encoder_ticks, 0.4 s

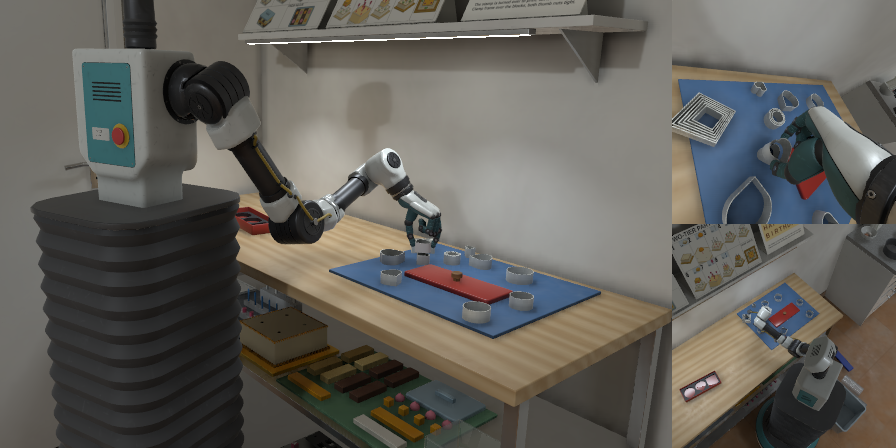R joints 26 12 82 -22 -90 61, 518 -414 65, 0 0 -100, 38 -93 0, 22, tips 15 21 124, 15 71 126, 6 44 67, -10 41 60, -21 40 54. Torso joints 403. Base. Camera -915 -1019 500, 83 50 -25, 52 -85 1
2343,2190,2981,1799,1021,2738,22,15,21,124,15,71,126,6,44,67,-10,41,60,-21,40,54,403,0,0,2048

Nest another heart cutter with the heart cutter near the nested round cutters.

2339,2192,2974,1806,1036,2733,6,16,27,123,16,66,125,7,44,66,-10,40,60,-21,40,54,403,0,0,2048
